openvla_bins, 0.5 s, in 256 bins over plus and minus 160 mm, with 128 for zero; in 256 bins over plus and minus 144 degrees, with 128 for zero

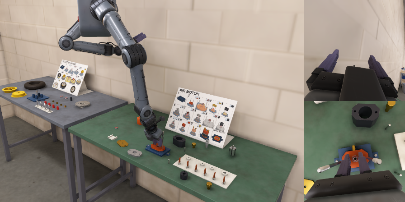R 36 243 1470, 28 70 66, 78 23 -58, 26. L -64 -477 1837, 85 -52 -1, 20 35 -92, 94. Base. Camera 1640, 2 -94 -35

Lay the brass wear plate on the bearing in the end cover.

103 117 100 128 129 128 180 128 128 128 128 128 128 255 128 128 128
